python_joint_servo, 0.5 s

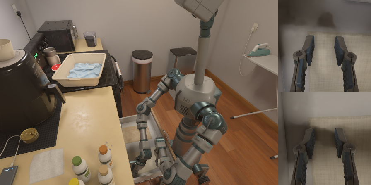R joints 62 -7 -105 64 -149 66 -90, 473 121 21, 42 1 -91, 5 -100 2, 33. L joints 61 25 -115 110 -137 85 15, 258 118 20, -1 26 -97, 100 6 1, 34. Torso joints 220. Base. Camera 568 614 1170, -21 -75 -62, -97 26 1
right.servo_j([1.080, -0.121, -1.827, 1.118, -2.604, 1.155, -1.571])
right.gripper.move(0.033)
left.servo_j([1.073, 0.428, -2.000, 1.921, -2.384, 1.485, 0.269])
left.gripper.move(0.034)
torso.move(0.220)
base.move(0.000, 0.000, 0.000)

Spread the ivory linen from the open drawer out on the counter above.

right.servo_j([1.067, -0.134, -1.831, 1.078, -2.607, 1.133, -1.571])
left.servo_j([1.065, 0.425, -2.003, 1.900, -2.391, 1.470, 0.261])
